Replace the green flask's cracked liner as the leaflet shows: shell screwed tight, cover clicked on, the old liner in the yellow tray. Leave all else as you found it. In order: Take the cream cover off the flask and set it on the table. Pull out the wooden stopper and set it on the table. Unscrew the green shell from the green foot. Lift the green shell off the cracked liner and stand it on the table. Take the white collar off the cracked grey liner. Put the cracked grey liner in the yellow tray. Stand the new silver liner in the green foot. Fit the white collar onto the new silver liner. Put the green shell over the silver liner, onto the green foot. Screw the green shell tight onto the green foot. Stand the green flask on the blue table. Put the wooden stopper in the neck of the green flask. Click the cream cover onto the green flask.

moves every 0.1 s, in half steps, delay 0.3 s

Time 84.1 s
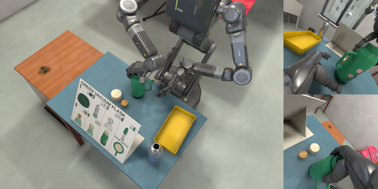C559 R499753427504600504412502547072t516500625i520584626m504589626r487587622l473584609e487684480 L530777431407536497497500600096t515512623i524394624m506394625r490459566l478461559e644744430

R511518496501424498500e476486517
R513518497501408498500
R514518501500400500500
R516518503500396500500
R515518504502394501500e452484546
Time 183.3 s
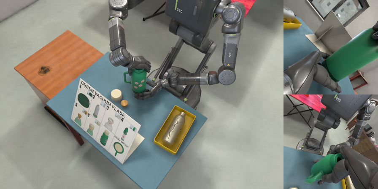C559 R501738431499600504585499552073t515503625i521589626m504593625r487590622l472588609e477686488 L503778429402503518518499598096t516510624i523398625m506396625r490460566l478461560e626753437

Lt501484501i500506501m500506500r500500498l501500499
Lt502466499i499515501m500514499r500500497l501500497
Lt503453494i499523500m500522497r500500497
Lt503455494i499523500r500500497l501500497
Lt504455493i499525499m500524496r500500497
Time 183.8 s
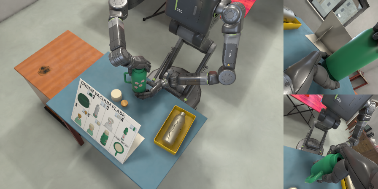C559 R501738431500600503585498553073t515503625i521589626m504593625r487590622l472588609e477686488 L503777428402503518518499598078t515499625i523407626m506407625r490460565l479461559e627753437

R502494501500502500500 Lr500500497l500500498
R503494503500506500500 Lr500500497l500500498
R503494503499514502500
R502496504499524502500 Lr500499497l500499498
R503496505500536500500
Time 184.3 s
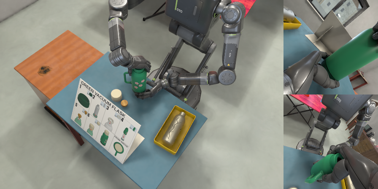C559 R501738430500600503585498552073t515503625i521589626m504593625r487591622l472588609e477686488 L503777429402503518518499598075t515498625i524407626m506407625r490460560l479460555e627753437

R503496505500552500500e462500541
R506496505499566502500 Lr500499499l500499498
R507496503499580502500e447492565
R509496502499590502500e448488574
R510496500499596502500e453480575 Lr500499499
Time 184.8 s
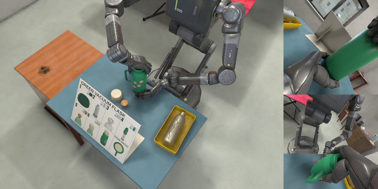C559 R502738431500600504597499524073t514503625i521589626m504593625r487591622l472588609e471686494 L503777428402503518518499598075t515498625i524407626m506407625r490459557l478459552e627753437

R508494499499596502500e462470570
R507496498499594502500 L502498501
R507494495499590502500e488428537
R507496495499580502500
R507496495500570503500
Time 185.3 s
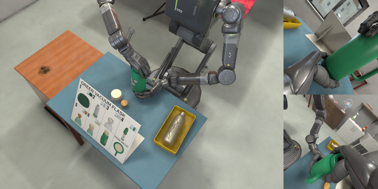C559 R504739431501600503585500448073t514503625i521589626m504593625r487591622l472588609e459682510 L503777429402503519519499598075t515498625i523407626m506407625r490458556l478459551e627754437

R505498497500564503500
R505496497499562502500e522440489
R503496497500564500500e513478487
R504496495502560501500
R499494494500554503500 Lt505455492r499499500
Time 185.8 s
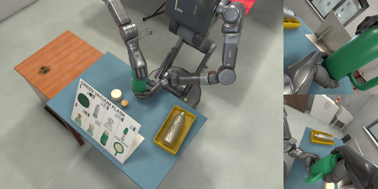C559 R505739429502600502537501407073t514503625i521589626m504593625r487591622l472588609e459665515 L503777429402503519518498598075t515498625i523407626m506407625r490458556l478459551e626753437

R500496497499542502500
R501496498500530500500
R501496498500516500500
hold
hold
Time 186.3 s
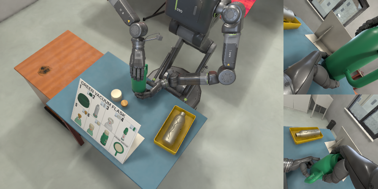C559 R506739428502600500494501400073t514503625i521589626m504593625r487591622l472588609e462662512 L503777429402503518518499598075t516498625i524407626m506407625r490457556l478459551e626753437

R502496501499510502500 L500498503
R502496501499518502500
R501496498500528500500
R500496497502534501500t503545492i498475497
R501496498500532503500 L502496501
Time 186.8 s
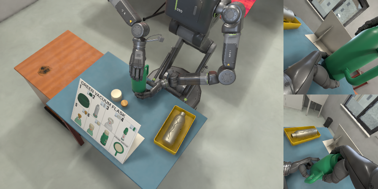C559 R506739428502600500485501401073t514503625i521589626m504593625r487591622l472588609e462662511 L503778429402503518518499598075t516498625i524407626m506407625r490457556l478459551e626753437

R502496501499524502500
hold
hold
hold
R500496500500510503500 L502498501
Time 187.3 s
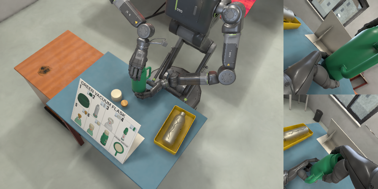C559 R506739427502600500462501407073t515503625i521589626m504593625r487591622l472588609e465662506 L503777429402503519518499598075t516498625i524408626m506407625r490457556l478459551e626753437

R500496500500518503500
R501496498499528502500e518492478
R498496499500534500500
R498494499500532500500
R498494499499524502500
R500496500499512502500
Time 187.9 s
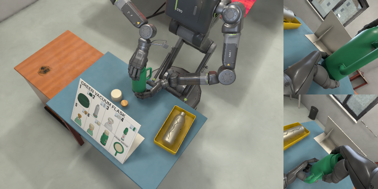C559 R505739427502600500452501412073t515503625i521589626m504593625r487591622l472588609e467662504 L503778429402503518518499598075t516498625i524408626m506407625r490457556l478459551e626753437

hold
hold
R500496503500506503500
R500496503500512503500
R500496500499518502500
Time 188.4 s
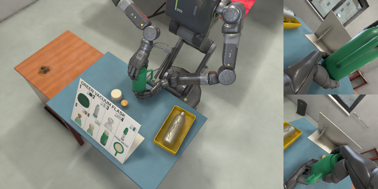C559 R505739426502600500438501421073t514503625i521589626m504593625r487591622l472588609e469662501 L503777429402503519519499598075t516498625i524407626m507407625r490457556l478459551e626753437

R500496500500522500500
R499496502500522500500
R499494502499516502500t505546492
R502494501499510502500
hold
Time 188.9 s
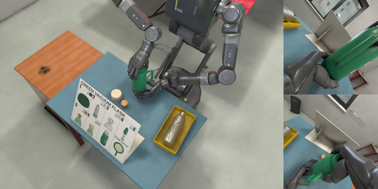C559 R505739426502600500430501428073t514503625i521589626m504593625r487591622l472588609e471662498 L503778429402503519519499598075t516498625i524408626m507407625r490457556l478459551e626753437

R499496502
R499496502
hold
R500496503500504503500
R500496503500508503500t507546492
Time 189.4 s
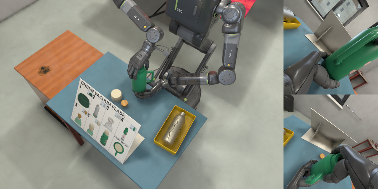C559 R505739426501600500425501433073t513503625i521589626m504593625r487591622l472588609e472662497 L503777429402503519519499598075t516498625i524408626m507407625r490457556l478459551e627753437

R499496502500516500500
R497496500500522500500e515498484
R499496502499522502500
R500494500500520503500
R499494502500514503500 L502496501
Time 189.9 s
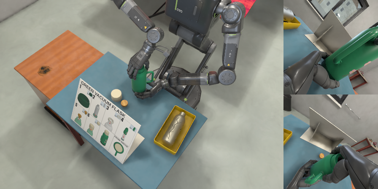C559 R505739426501600500422501437073t514503625i521589626m504593625r487591622l472588609e473662496 L503777429402503519519499598075t516498625i524408626m507407625r490457556l478459551e626753437

hold
R500496503499504502500
Rt508546492r501494500
hold
hold
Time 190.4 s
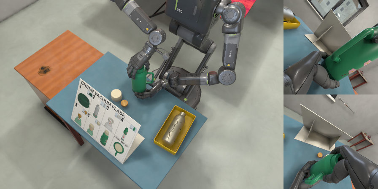C559 R504739425501600500415501447073t513503625i521588626m504593625r487591622l472588609e475662494 L503777429402503520520499598075t516498625i524408626m507407625r490457556l478459551e627753436

R500496503500508500500 L502498501
R499496502500514500500t509546492 L502500501
R499496502499520502500 L502498501
R499496502500524503500
R499496502500522503500
R499496502502518501500
R497496503500512500500
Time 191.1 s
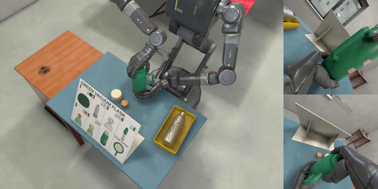C559 R504739425501600500411501454073t515503625i521589626m504593625r487591622l472588609e476663493 L503777429402503520520499598075t516498625i524408626m507407625r490457556l478459551e627753436

R497496503499508502500t512546492
hold
Rt514546492r500493500
hold
R500496503500508500500
